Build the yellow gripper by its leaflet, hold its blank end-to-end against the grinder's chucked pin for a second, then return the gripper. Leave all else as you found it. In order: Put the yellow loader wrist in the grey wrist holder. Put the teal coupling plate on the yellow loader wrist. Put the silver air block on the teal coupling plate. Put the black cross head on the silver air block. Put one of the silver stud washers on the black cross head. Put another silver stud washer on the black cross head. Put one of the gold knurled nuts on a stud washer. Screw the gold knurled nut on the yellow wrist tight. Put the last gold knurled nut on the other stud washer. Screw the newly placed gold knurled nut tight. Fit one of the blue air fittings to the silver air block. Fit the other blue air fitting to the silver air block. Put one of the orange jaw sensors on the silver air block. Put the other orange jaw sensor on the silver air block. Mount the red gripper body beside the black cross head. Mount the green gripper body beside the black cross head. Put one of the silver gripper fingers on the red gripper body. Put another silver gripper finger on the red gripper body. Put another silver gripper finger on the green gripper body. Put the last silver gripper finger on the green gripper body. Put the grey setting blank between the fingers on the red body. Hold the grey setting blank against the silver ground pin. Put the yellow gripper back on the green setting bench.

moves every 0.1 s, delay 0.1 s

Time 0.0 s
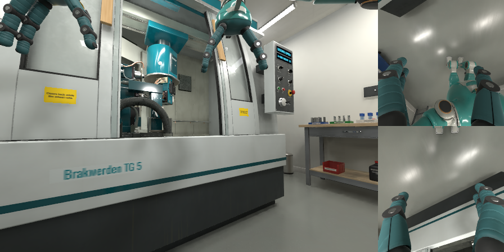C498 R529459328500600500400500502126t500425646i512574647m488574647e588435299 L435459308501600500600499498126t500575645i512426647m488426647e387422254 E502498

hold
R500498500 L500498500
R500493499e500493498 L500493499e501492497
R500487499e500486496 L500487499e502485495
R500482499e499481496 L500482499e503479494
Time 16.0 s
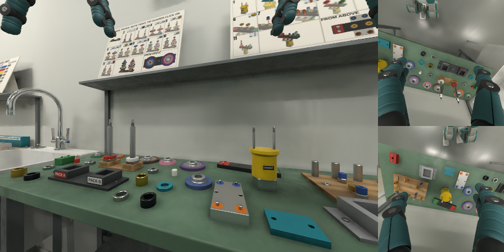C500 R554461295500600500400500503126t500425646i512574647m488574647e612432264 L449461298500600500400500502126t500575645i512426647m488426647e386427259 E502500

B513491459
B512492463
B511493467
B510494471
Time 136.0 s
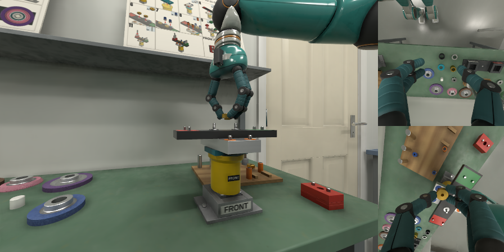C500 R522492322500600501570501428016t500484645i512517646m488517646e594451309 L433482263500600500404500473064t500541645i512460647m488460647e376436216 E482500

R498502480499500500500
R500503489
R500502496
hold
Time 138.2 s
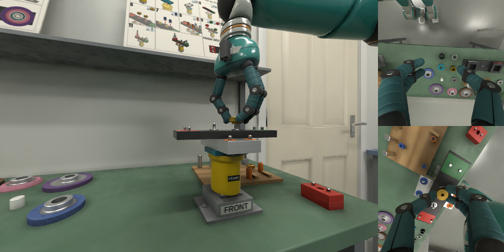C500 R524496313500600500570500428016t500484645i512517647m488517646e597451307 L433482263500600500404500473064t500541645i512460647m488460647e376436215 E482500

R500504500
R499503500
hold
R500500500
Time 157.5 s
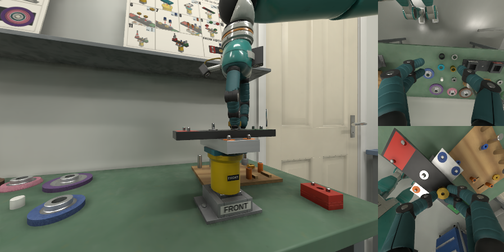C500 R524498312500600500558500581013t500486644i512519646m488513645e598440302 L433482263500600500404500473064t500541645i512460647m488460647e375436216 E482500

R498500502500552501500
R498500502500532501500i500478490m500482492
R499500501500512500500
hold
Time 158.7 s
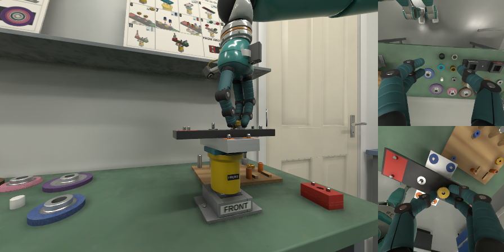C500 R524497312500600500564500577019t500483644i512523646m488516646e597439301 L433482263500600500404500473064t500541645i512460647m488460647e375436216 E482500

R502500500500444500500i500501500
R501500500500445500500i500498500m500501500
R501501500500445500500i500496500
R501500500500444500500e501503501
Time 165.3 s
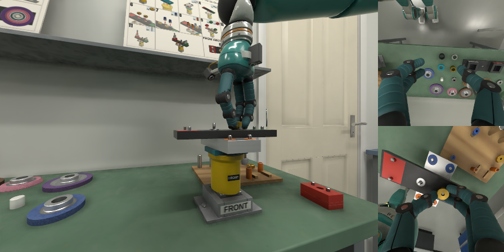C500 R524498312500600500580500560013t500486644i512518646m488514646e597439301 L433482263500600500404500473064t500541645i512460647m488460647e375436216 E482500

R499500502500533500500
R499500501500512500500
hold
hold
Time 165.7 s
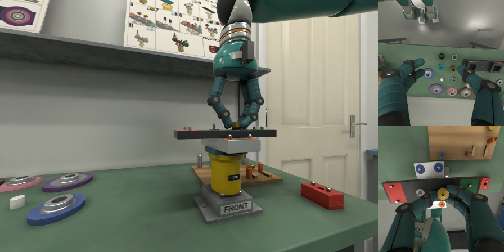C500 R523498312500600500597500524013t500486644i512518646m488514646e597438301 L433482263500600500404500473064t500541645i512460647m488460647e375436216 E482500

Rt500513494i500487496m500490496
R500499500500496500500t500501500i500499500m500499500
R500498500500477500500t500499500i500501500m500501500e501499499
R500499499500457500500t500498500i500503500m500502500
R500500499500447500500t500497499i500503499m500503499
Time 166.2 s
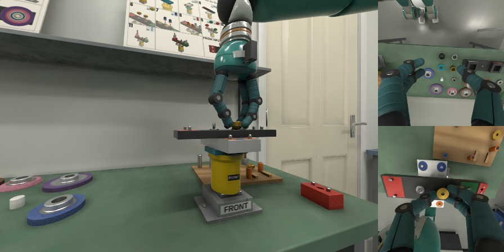C500 R524498312500600500584500554018t500484645i512521647m488516646e597438301 L433482263500600500404500473064t500541645i512460647m488460647e375436216 E482500

R501500499500445500500i500503499m500503499e502504501
R501500500500444500500t500497500m500503500
R501500500500444499500t500499500i500501500
R502500500500445499500i500498500m500501500
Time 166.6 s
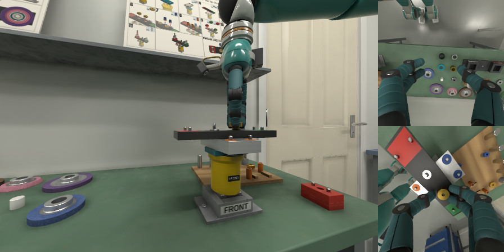C500 R524498312500600500528500596024t500481644i512524646m488520646e598440302 L433482263500600500404500473064t500541645i512460647m488460647e375436215 E482500

R502500500500445500500e500504501
R502500500499445500500
R501500500500444499500m500499500
R501501501500444499500
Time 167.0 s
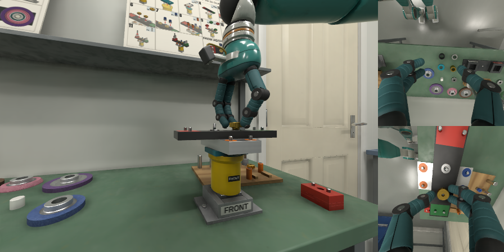C500 R525498312500600500448500586023t500481644i512522646m488520646e598443302 L433482263500600500404500473064t500541645i512460647m488460647e376436215 E482500

R501500501500445500500e501504501
R501500501500445500500
R501500501500445500500m500499500
R500500502500444499500e499505503
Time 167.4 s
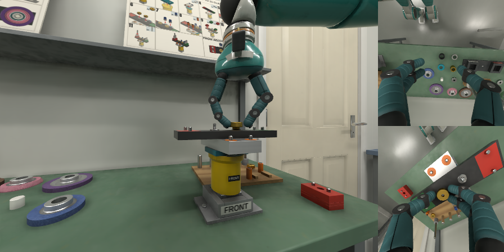C500 R525498312500600500402500520023t500481644i512521646m488520646e599445303 L433482263500600500404500473064t500541645i512460647m488460647e376436216 E482500

R499500502500445499500
R499500501500445500500m500499500e498503502
R499500501500445500500
R499500501501444500500t500498500m500502500
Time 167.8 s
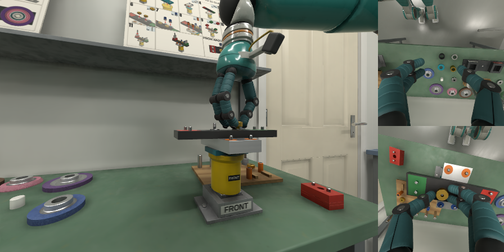C500 R525498313501600501425501434022t500481644i512521646m488519646e598447305 L433482263500600500404500473064t500541645i512460647m488460647e376436216 E482500

R499501501500444500500e499506503
R499500500500445499500t500498500
R498500500500445500500t500498501i500501500
R498500500500445500500t500498501m500501500e498503502
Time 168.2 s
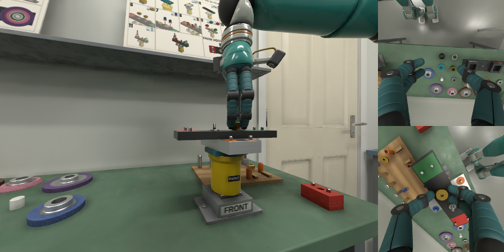C500 R524498313500600501487501401025t500479644i512521646m488521646e598449306 L433482263500600500404500473064t500541645i512460647m488460647e376436215 E482500

R498500500501445500500
R498500499501445500500i500500501
R499501499500445500500
R499501499500445499500e498505503
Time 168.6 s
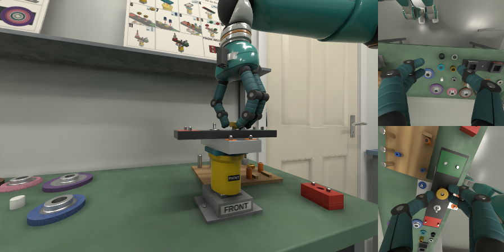C500 R524498313500600501564501423028t500477645i512522647m488522646e597452307 L433482263500600500404500473064t500541645i512460647m488460647e376436216 E482500

R499501499500448500500
R500500499500467500500
hold
R500500500
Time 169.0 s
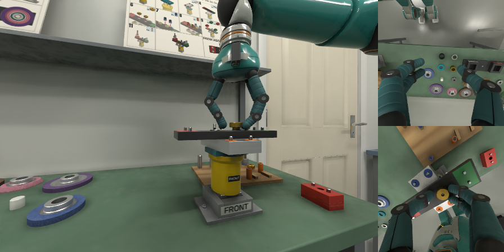C500 R524498313500600500596500473028t500477645i512522647m488522646e597454308 L433482263500600500404500473064t500541645i512460647m488460647e376436215 E482500

hold
Rt500503500i500495499m500497500
Rt500504500i500494499m500496500
Ri500494500
Rt500504500i500501500m500496500
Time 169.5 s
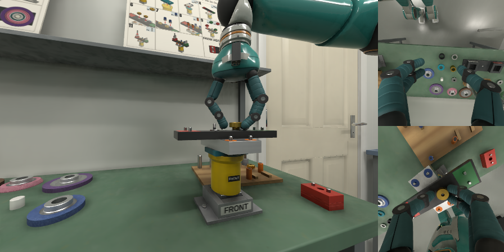C500 R524498313500600500596500472022t500480645i512519647m488519646e596454308 L433482263500600500404500473064t500541645i512460647m488460647e376436215 E482500

Rt500504501i500501500m500496501
Rt500504500m500496500
Rt500500499i500498500m500499500
Rt500508496i500490497m500493497
Rt500517492i500483494m500486494
Rt500520491i500482493m500483493
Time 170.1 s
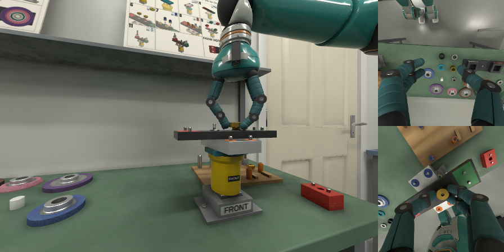C500 R524498313500600500596500472018t500483645i512519647m488517647e596454308 L433482263500600500404500473064t500541645i512460647m488460647e376436215 E482500

Ri500484494m500485494
R500500500
R500500500500503500500
R500500501500523500500
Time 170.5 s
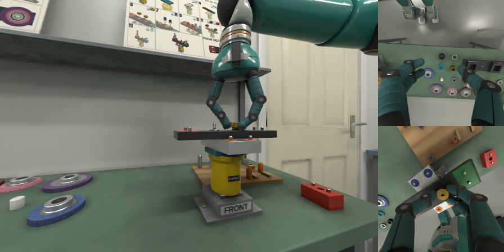C500 R524499313500600500596500472014t500485644i512518646m488515646e596454308 L433482263500600500404500473064t500541645i512460647m488460647e376436215 E482500

R500500501500543500500e502493497
R501500501500553500500
R502500501500555501500t500519491i500483494m500485494
R502500501499555501500t500522489i500481492m500483493
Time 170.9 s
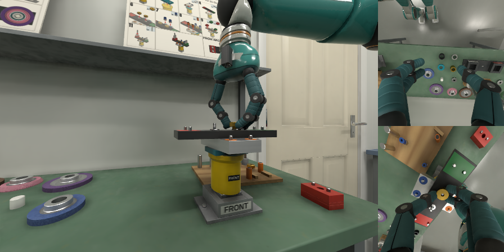C500 R524498313500600501569500428014t500485644i512518646m488515646e597452307 L433482263500600500404500473064t500541645i512460647m488460647e376436216 E482500

R502500501499555500500t500525487i500479491m500481491e502494497
R502500500499556500500t500526486i500478491m500480491
R502500500500556500500
R502500499500555500500e502493496
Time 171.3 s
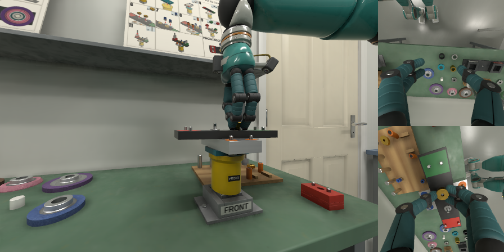C500 R524499314500600500494500400013t500485644i512517646m488514646e598450306 L433482263500600500404500473064t500541645i512460647m488460647e376436215 E482500

R502500499500555500500
R502500499500555500500
R502500498499556501500
R501500498499556501500e501493496
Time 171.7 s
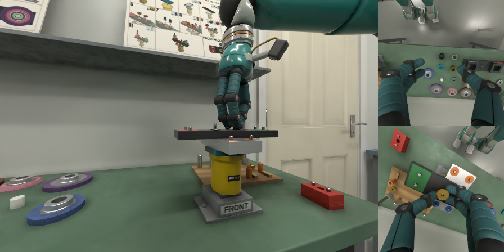C500 R525498313500600501423501436013t500486644i512517646m488514646e598448305 L433482263500600500404500473064t500541645i512460647m488460647e376436216 E482500

R500500498500555500500
R500500498500555500500
R499500498500555501500
R499500498499555501500e500494497
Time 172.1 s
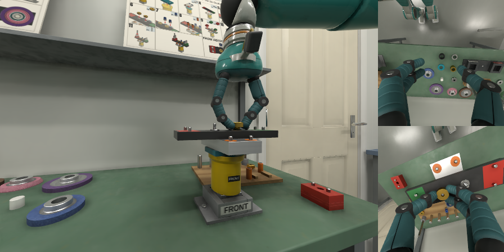C500 R525499313500600501401500514013t500486644i512517646m488514646e599446303 L433482263500600500404500473064t500541645i512460647m488460647e376436215 E482500

R499500498499556500500t500523488i500480491m500482492
R499500498500556500500t500520491i500482493m500484494
R498500499500555500500t500517492i500484494m500486495
R498500499500555501500t500520490i500482493m500484493e498494498
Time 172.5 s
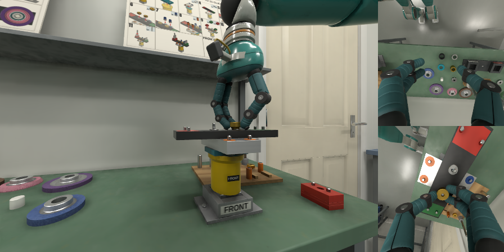C500 R525498312500600501451499587014t500485644i512517646m488515646e599443303 L433482263500600500404500473064t500541645i512460647m488460647e376436215 E482500

R498500500500553501500t500523488i500480492m500481492
R501500500500481499500t500525487m500478490
hold
hold
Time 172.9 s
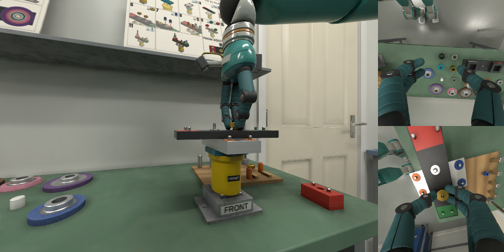C500 R524499312500600501485499599014t500485644i512516646m488517647e598442303 L433482263500600500404500473064t500541645i512460647m488460647e376436216 E482500

hold
hold
R500499500t500514494i500490496m500487495
R501499500500496500500t500501500i500499500m500499500
R501499500500477500500t500499500i500501500m500501500
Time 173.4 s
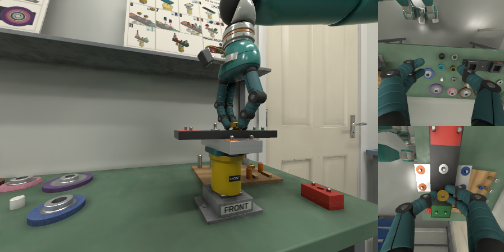C500 R525498312500600501463499593014t500485644i512516646m488517646e598443303 L433482263500600500404500473064t500541645i512460647m488460647e376436215 E482500

R502500501500460500500t500498500i500502500m500502500
R501500501500469500500t500497499i500502499m500504499
R500500500500488500500t500496500m500504500
Rt500497500i500501499
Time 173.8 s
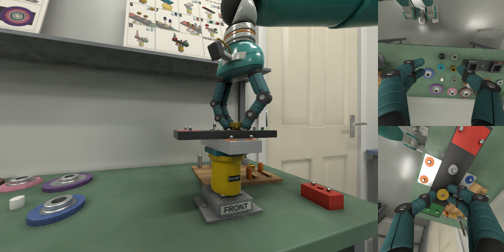C500 R525498312500600501430499571021t500482644i512520646m488520646e599445303 L433482263500600500404500473064t500541645i512460647m488460647e375436215 E482500

Ri500501500
Rt500502501i500497501m500496500
Rt500503501m500495500
Rt500504501i500496501m500495500
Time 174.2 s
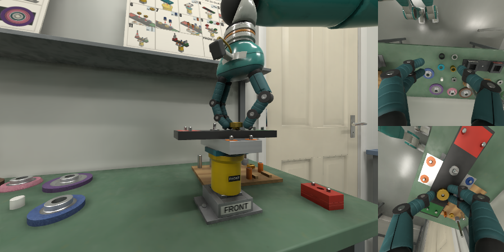C500 R525498312500600501429499571022t500481645i512520647m488520647e599445303 L433482263500600500404500473064t500541645i512460647m488460647e376436215 E482500

Rt500505500i500500499m500495500
Rt500503500m500501500
Rt500510496i500490497m500492497
Rt500520490i500481494m500483493
Rt500527485i500476491m500476490
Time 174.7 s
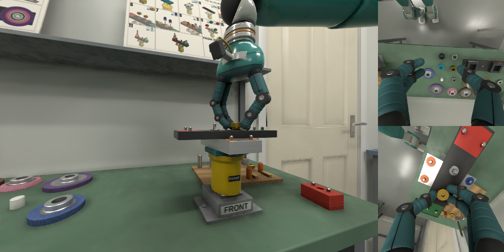C500 R525498312500600501429499571016t500485645i512518646m488517647e599445303 L433482263500600500404500473064t500541645i512460647m488460647e375436216 E482500

Rm500478490
hold
R500500500500501500500i500478491
R500500500499508500500
R500500500499516500500
R500500499500520500500e499495498
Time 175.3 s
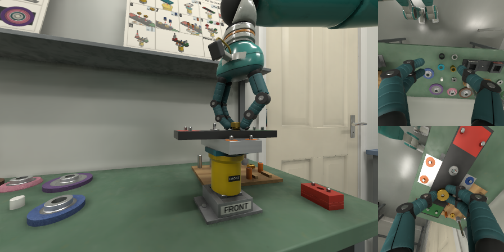C500 R525499312500600500433500574014t500486645i512517646m488516646e599445303 L433482263500600500404500473064t500541645i512460647m488460647e376436215 E482500

R500500499500521500500
R499500500500522500500
R499500500500522500500
R499500500500522500500
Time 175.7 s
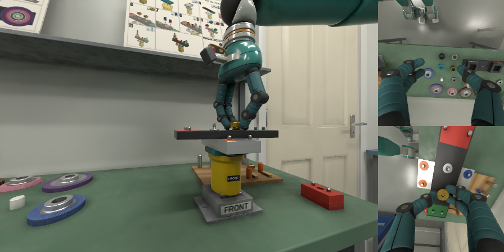C500 R525499312500600500462500592013t500486645i512516646m488516646e599443303 L433482263500600500404500473064t500541645i512460647m488460647e376436216 E482500

R499500500500520500500
R499500500500513500500
hold
hold
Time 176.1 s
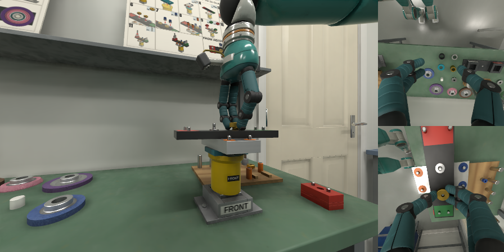C500 R525499312500600500483500599013t500486645i512516646m488516646e598443303 L433482263500600500404500473064t500541645i512460647m488460647e376436216 E482500

Rt500520490i500484494m500484494
R500501500t500507497i500494498m500494498
Rt500499500i500501500m500501500
Rt500498500i500502500m500502500
Rt500497500i500503500m500503500
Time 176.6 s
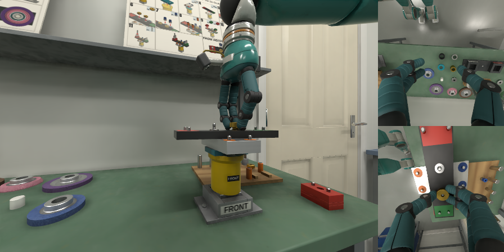C500 R525499312500600501483499599016t500484645i512517646m488517646e598443303 L433482263500600500404500473064t500541645i512460647m488460647e375436216 E482500

R500500500t500497500i500504500m500503500
R500495500t500493500i500506500m500506500
R500489500t500493500i500506500m500506500
R501484501500498500500t500495500i500502500m500503500
